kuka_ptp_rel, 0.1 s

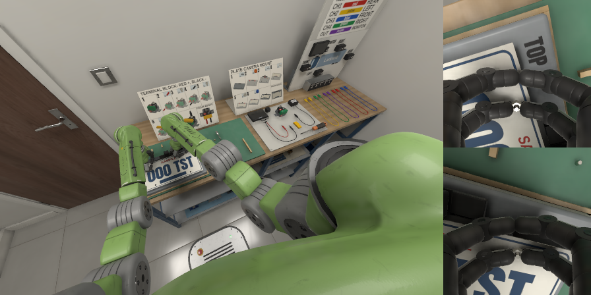R joints -20 23 61 1 29 -95 122, 603 -4 53, 8 2 -100, 30 -95 0, 0, tips 18 -8 130, 18 5 130, -18 11 129, -18 -11 129. L joints -3 13 42 46 39 -124 -152, 591 186 53, 3 7 -100, 95 -31 0, 0, tips 18 8 130, 18 -5 130, -18 -11 129, -18 11 129. Torso joints 784. Base. Camera 98 -27 759, 52 -22 -82, -39 -92 0

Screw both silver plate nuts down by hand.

R: PTP_REL {A1 -0.09, A2 -0.15, A3 -0.04, A4 0.33, A5 -0.06, A6 -0.36, A7 2.86}
L: PTP_REL {A1 0.06, A2 0.27, A3 -0.32, A4 0.04, A5 0.10, A6 0.20, A7 -2.66}
